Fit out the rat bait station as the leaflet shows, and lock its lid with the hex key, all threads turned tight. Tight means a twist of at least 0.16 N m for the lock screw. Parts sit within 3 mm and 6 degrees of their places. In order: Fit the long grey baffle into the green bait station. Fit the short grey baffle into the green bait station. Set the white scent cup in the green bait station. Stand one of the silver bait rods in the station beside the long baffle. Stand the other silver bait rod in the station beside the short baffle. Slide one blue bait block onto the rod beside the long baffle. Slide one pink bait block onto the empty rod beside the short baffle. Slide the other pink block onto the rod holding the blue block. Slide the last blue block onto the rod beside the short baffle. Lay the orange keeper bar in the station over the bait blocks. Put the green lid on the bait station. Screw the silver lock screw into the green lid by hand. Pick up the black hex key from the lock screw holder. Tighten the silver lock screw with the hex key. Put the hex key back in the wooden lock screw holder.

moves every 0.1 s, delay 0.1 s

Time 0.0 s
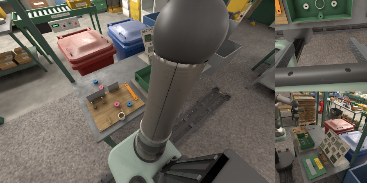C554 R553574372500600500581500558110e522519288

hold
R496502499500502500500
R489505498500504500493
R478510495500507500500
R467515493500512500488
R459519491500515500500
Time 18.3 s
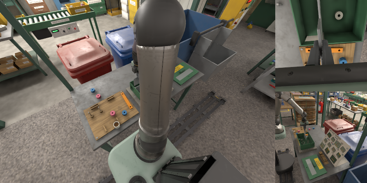C554 R505636375500600501558500419004e511522301

B500439500
B500439500
B499442500
B499448500
B501457500
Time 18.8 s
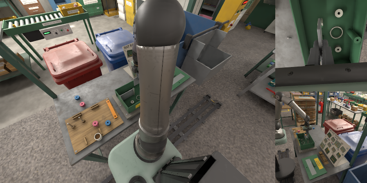C554 R505636375500600500558500419004e511523301

B501468500
B499481500
hold
hold
hold
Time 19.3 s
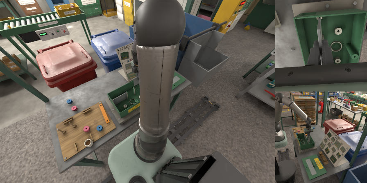C554 R505636375500600501558501419004e513523303

hold
hold
hold
R500501500
R499509500
R499516500
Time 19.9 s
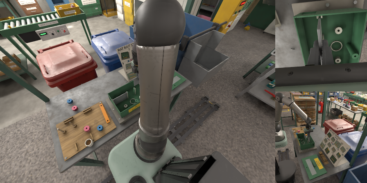C554 R505636375500600501558501419004e513523303

R499514500
R500509500
R501505501
R502503502
R502504501
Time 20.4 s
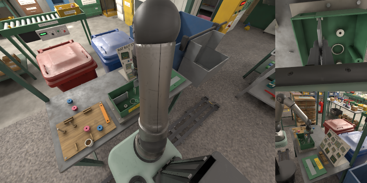C554 R505642375500600501558500419004e513524307

R501507500
R500512500
R500517500
R500524500
R500528500
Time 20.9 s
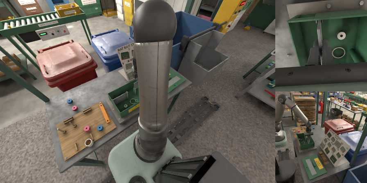C554 R505649375500600500558500419004e512526310

R500528500
R500523500
R500516500
R500510500
hold
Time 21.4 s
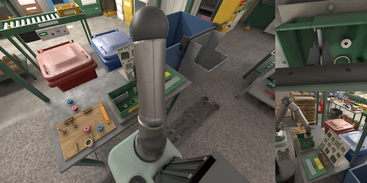C554 R505661375500600500558500419004e510530319

hold
hold
hold
R500500500499500500518
hold
hold
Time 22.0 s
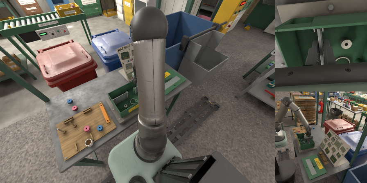C554 R505662375500600500558500419022e510531320

hold
R500499500
R500493500
R499486499
R495481493500499500500
R489479486500497500500
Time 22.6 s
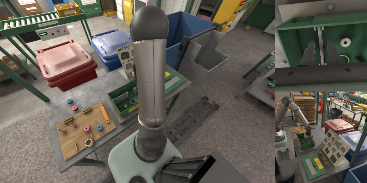C554 R505658375500600500558500419022e510530318

R481483476500495500500
R474491466500493500500
R469496460500492500500
R467498458500492500500
R467499458500491500500
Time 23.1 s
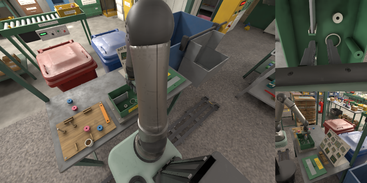C554 R494651360500600500566500425022e509523304

R467499458500491500500
R467499457499491500500
R466499457499491500500
R466499458500491500500
R467500458500492501503
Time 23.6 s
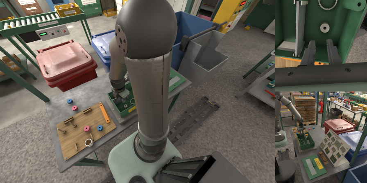C554 R475651337501600500578500438022e506520291

R467502458499492501500
R467505458499491500510
R467509458500491500500
R468511459500492500517
R468512459499492501500
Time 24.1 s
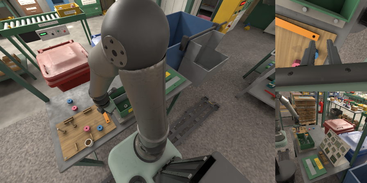C554 R457653313500600501587500452030e501520286

R467513459499491501508
R468514459500491500500
R468514459500492500506e469510502
R469513460499492501500
R472511464499492501503
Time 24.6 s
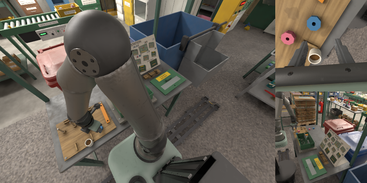C554 R439660290501600501594500466053e486524287

R478508472500494500500
R486506483500497500500
R494503492
hold
hold
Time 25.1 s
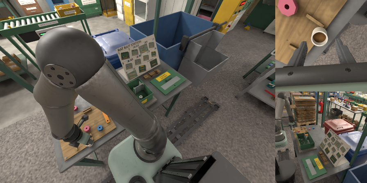C554 R429664277500600500597500475056e476528284

hold
R499504500500492500500
R498509501500484500500
R498515501500478500500
R499518501500477500500
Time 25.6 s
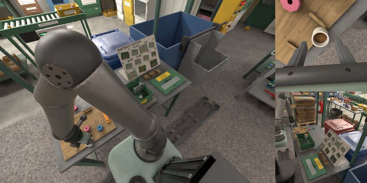C554 R429667277500600500600500491056e474529285

R499519500500485500500
R499518500500494500500
R500514500500498500500
R500509500500499500481
R501505501
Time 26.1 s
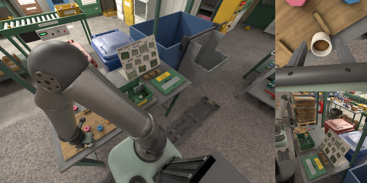C554 R428676277500600500599500510056e466535287

hold
R500501500
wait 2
R501496501500501500497
R502490503
R508483510500499500500
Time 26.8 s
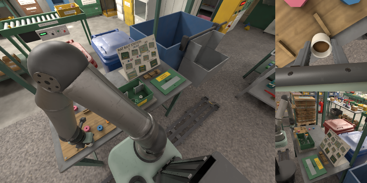C554 R429675278500600500600500510039e465535287

R516478520
R522476529500498500500
R527476535500498500500
R530477538500498500500
R532477538500497499500
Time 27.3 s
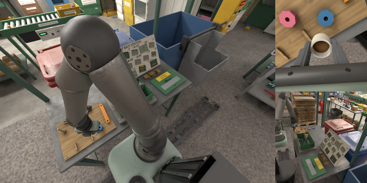C554 R439663292499600500599501513039e482527292

R531478538500497499500
R532478538500498500500
R533478537500498500500
R533479537500497500500
R533484538500497499500
